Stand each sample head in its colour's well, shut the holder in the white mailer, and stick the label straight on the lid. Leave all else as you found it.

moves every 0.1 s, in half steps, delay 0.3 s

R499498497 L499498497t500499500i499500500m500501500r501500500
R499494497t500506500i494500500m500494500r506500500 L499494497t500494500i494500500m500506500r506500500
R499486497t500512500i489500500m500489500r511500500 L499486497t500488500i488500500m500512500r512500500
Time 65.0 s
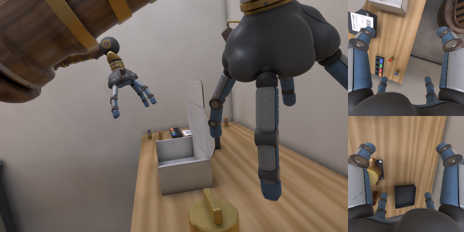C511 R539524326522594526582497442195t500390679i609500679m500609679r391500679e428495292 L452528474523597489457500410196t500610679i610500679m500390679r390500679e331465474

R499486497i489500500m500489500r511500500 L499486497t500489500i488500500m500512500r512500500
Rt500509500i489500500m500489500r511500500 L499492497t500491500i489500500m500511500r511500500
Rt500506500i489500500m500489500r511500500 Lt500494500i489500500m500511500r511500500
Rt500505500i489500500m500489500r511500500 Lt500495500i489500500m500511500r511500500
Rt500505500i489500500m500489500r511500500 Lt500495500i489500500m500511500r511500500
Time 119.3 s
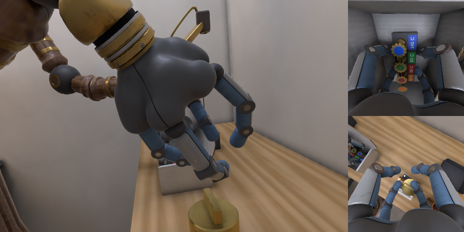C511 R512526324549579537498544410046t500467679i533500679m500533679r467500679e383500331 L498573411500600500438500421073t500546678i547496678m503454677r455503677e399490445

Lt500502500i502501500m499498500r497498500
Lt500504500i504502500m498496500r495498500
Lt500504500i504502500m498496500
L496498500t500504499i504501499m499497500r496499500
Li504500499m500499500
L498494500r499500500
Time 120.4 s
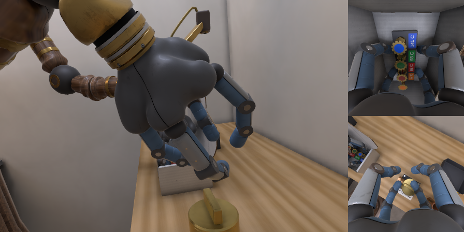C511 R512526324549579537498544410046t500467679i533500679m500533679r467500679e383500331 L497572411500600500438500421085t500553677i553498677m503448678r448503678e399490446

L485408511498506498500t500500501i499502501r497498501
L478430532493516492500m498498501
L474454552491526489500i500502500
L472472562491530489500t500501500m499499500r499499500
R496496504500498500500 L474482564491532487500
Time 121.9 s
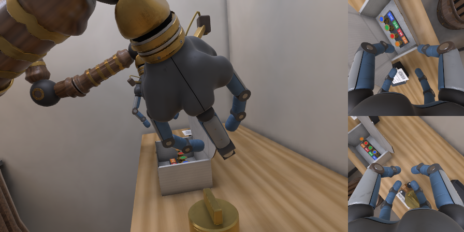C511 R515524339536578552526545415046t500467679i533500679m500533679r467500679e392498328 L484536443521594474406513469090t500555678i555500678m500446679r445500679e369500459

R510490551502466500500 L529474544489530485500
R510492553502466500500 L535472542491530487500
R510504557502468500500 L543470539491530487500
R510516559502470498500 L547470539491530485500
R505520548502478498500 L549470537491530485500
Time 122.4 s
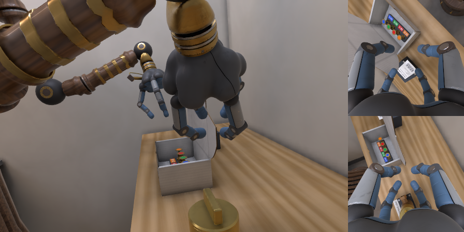C511 R518523354517577562554546429046t500467679i533500679m500533679r467500679e405493325 L488529455524587458403525497090t500555678i555500678m500446679r445500679e374499463

R502518532502486500500 L548476527491530487500
R499510516 L544496505491528487500
L537518481491526487500
L524526470495518490500
L514524473498510494500
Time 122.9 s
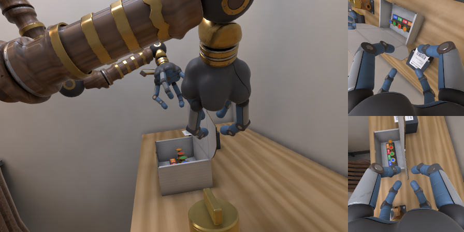C511 R520527367501575566569547445046t500467679i533500679m500533679r467500679e415489325 L502522465520580443410538522090t500555678i555500678m500446679r445500679e393493470

L505512484
hold
hold
R498500502 L498502498500498500500
R499510508499508508500 L501512488498492506500t500495500i495500500m500506500r506500500
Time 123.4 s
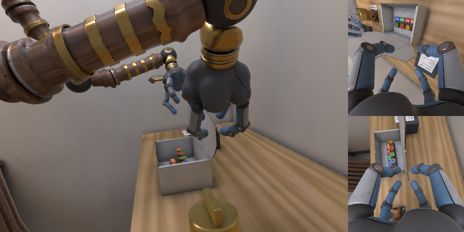C511 R520527368501575566570547446046t500467679i533500679m500533679r467500679e415489325 L509527459516575436418546533090t500555678i555500678m500446679r445500679e399490471

R501522516499516516500 L504522476497486514500t500489500i489500500m500511500r511500500
R501526518499518516500 L506524472497484518500m500512500r512500500
R499524516499516516500 L508522473497484516500t500489500i489500500m500512500r512500500
R499518514499514514500 L505518480497486512500t500489500i489500500m500512500r512500500
R499510508501512510500 L501512486497490508500t500489500i489500500m500510500r510500500
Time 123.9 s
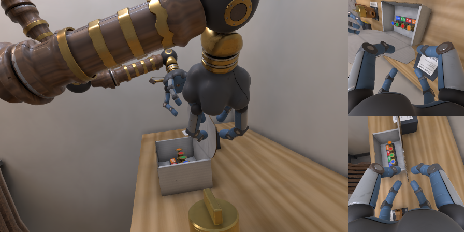C511 R520530370500576566563551441046t500467679i533500679m500533679r467500679e416489326 L509530456516576436414542528081t500550678i551500678m500450679r450500679e399491470

R496506504501514508500 L497506492497486508500t500497499i495500498m500506498r506500498
R492500503499520510500 L494500496499480510500t500489495i482500493m500519492r519500492
R490496501499526510500 L490498499499474512500t500498500i498500500m500501500r502500500
R488496501501530510500 L488498499497470510500t500493498i491500497m500509497r509500497
R482498501501532510500 L484498497497468508500t500488495i482500491m500517492r518500491
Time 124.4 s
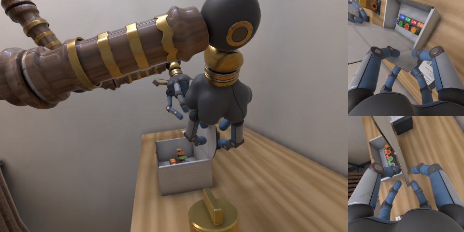C511 R521535373500576566548558434046t500467679i533500679m500533679r467500679e416489328 L511535451515575436406531514049t500534678i535500678m500466679r466500679e399491468

R480498501501532508500 L480498495496466506500t500481490i473500485m500527484r527501484
R480498501502534506500 L479498493496466506500t500488495i481499491m500517491r519502490
R478500504502534506500 L481498493496466506500t500514507i517496509m500480510r482504508
R480498505502534506500m497499500 L483498493496466504500t500518510i524495512m499475513r475505512
R480498505500534504500m496499500 L481500489496466504500i527494512m499478511r472506512
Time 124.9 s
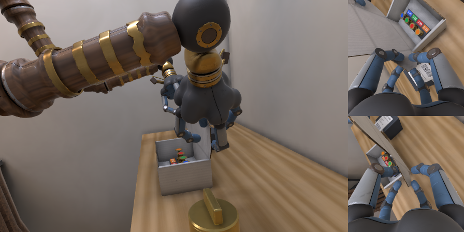C511 R518534373511576564521561424046t500467679i533500679m502533679r467500679e406494331 L508535450526576440403522486012t500519671i518503671m500487669r483497671e389495465

R480500507502534504500 L481502487496466504500i519495506m500491503r480506506
R481500509502534504500t500501499m495499500 L483500487498466504500i510496503r489505503
R483500509502536504500m494499500 L485500487496466502500i503497500r495505501
R483500511504536504500m494500500 L485500485496466502500i498498499r500504500
R483500511504534504500 L485500483496466502500i495499498r504503499
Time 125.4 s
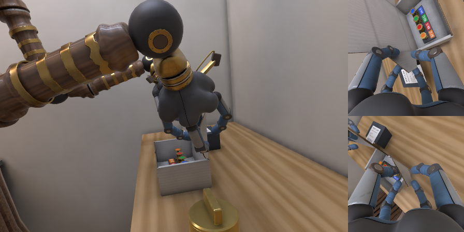C511 R513534374528576559493563423047t500467679i533500679m503533679r467500679e391499335 L504535448541576449412517455045t500532679i540500682m500468679r460499682e375499462

R483500513504534504500t500502499 L487498483496466502500i493500498r507503498
R485500513504534502500 L489498483496466500500i492500497r510502497
R487500511504532502500t500503499 L491498485496470500500i492501497r511502496
R491500509502524502500m496501501 L491498487496476500500i492500497r512501496
R494498506502516502500 L495498492496484500500i493500498r512501496
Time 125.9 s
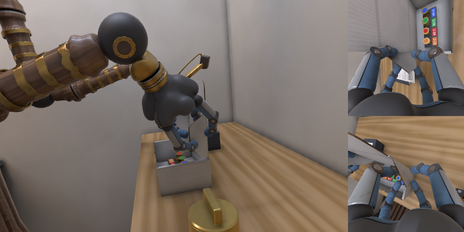C511 R509534377543576549466564431046t500466679i533500679m500532679r467500679e377501339 L501535445553576463431512428046t500533679i541498681m500467679r455501682e362501460

R494500504502508500500 L498498496498492500500i493499498r512501496
Lr512501496
Rm498501500 Li494498498r512501495
L498498500r509501497
Rt500503500i498500500m500497500r502500500 L496498500500498500500t500497500i495498499m500502500r505501499
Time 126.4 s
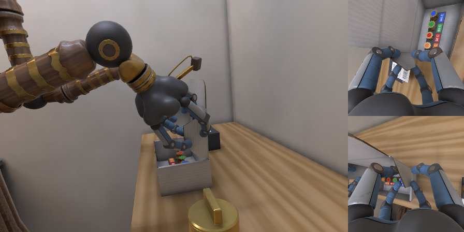C511 R508534379551576541452565441046t500467679i533500679m499532679r467500679e370502341 L500535442559575471446510416046t500533679i534501679m500467679r462501680e356502460

R494498502500504500500t500505500i495500500m501495500r505500500 L492498497500494500500t500495500i495498500m500504500r503501501
R490498505500508500500 L487498493500488500500t500495500
R491500509498512498500t500506499i495500500m499493499r505500500 L487498489502486498500t500494500i495499500m500504500r504501500
R493500511498512498500t500506499i495500500m498492499r505500500 L491498489504488498500t500495500i494499500m500504501r506502500
R493500511496510496500t500506499i495500500r505500500 L495498488506490498500t500495500i494499500m500504501
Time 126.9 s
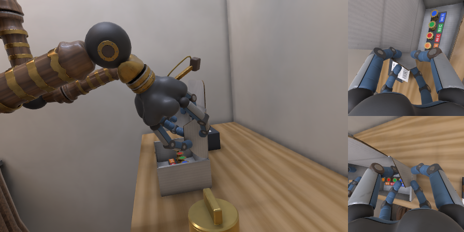C511 R508535379551575541452565441045t500467679i532500679m500532679r468500679e369502341 L500535442559576472447510416044t500531679i531502679m500468679r471499678e355502460

R495498510494510494500t500505500i495500500m498493499r505500500 L497498488506490498500t500494500i494499500m500505500r507502500
R495498510492508495500t500505500i495500500m498492499r505500500 L497500488508492497500t500494500i493499499m500506499r508502499
R495498512490504495500t500505500i495500500r505500500 L497500486512496497500t500494500i493500499m500506499r508501499
R495498512488500495500t500506500i495500500m499492499r505500500 L497498488516500497500t500494500i493500499m500506500r508501499
R495498510485498493500t500506500i495500500m499492499r505500500 L499498488516502497500t500494500i494500500m500505500r508501499
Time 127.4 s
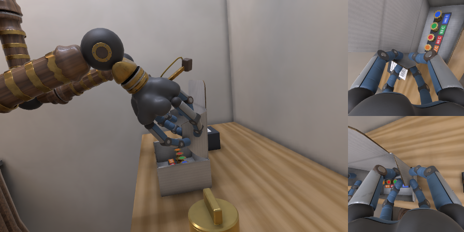C511 R506535381557575533448564443032t500475679i524500679m502526680r476500679e365502342 L498535440563575483458515410028t500522679i524500680m500474680r474499680e352502459

R497498510485494493500t500506500i494500500m499492499r506500500 L499498488516506497500t500494500i494500500m500505500r508501499
R497498510485492493500t500506500i494500500m499497499r506500500 L499498490516508497500t500494500i494500500m500506500r503501499
R495500508487496493500t500506500i494500500r506500500 L497500492512504497500t500494499i494500499m500505500
R492502507493500492500t500506499i498500499r506500499 L493502492508500495500t500494499i493500499m500501499
R486506503499502486500t500501499m499500499r506500499 L485508493505498488500t500498499i493500499m500500499
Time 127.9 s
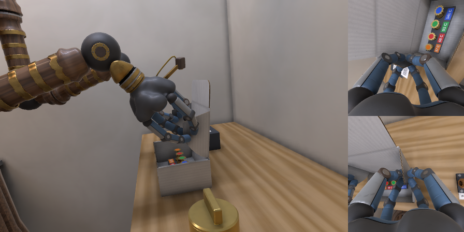C511 R505535384561576524452559435016t500483679i517500679m501519681r483500679e363502343 L498535437565575493458528414011t500513679i515500679m500482679r482499681e351502459

R478514502505502480500r506500499 L479512493502498478500t500494496i491500495m501509495r510501495
R472518500506500474500t500506497i491499496m499492496r507500496e421492512 L474518496500500472500t500486491i480501486m501522488r521502488
R470522498508498469500t500515492i479499488m499480489r519500487 L472522498500502468500t500478485i470501476m501532479r532502479
R472524496508498469500t500522487i469499480m499470481r529500479 L472524498502502468500t500477484i468501475m502532478r531502479
R476526496506496470500t500522485i467498477m499470480r531499476 L476526498502504468500i468501476r528503480
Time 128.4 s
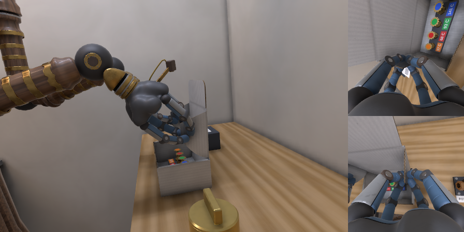C511 R504536385568571520458560432011t500487679i515501679m501518679r489500680e355501343 L497536435571571498460537417007t500510680i512499681m499483679r482498680e345502460

R478528496506494472500m497472481 L480526497502506470500t500478485m502530479r528504481
R480528497504492474500t500521486 L480526497502508474500
R484524495500490476500m496473482r530499478 L484522499504512478500
R488520495497488482500 L488518501509514483500i468500477m503530480r527505482
R494512496497490490500 L492510501
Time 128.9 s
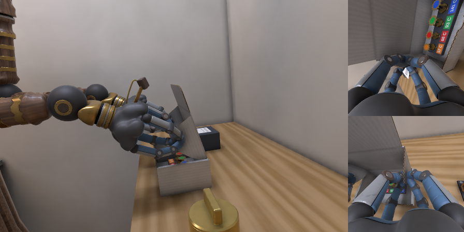C511 R497541384585546526480573435004t500490678i513502679m503513677r490501678e337498343 L490542435589546497471550418002t500508679i511499679m499487678r487497678e327499461

Ri468497478m495474482r530498478 L496506498502504498500
R498504502500498500500 L498502496m504530479r529503479
hold
R498502504
Lt500483489i475500483m504523485r523503485
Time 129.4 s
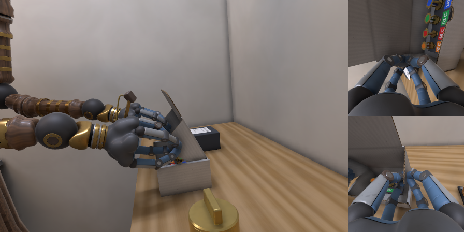C511 R495545383589534531495574433003t500490678i512502678m503513677r490501678e335498335 L488545436594535493473558423002t500508679i510499679m498487678r487497678e323498461

Ri468496477m494474482 Lt500494497i491500495m501508496r508501496
Lt500501500i501500500m500499500r499500500
Lt500501500i501500500m500499500r499500500
Lt500502499i501500499m500498499r498500499
Ri468495477m493474482 Lt500502499i502500499m500498499r498500499
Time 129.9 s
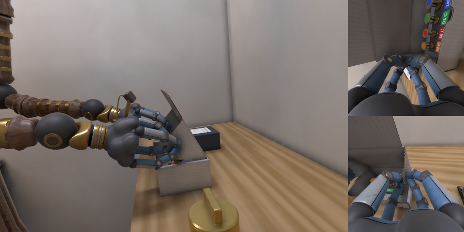C511 R495545383589534531495574433003t500490678i512502679m503513677r490501678e335498335 L488545435594535493473558423002t500509679i511499679m498487678r487497678e323498461

Lt500507500i505500500m501495500r495501500
Lt500513501i511501500m502488501r488503501
Rm492475483 Lt500517500i515501500m502480500r480504501
Lm502481500r480504500
Lm501492500r483504499
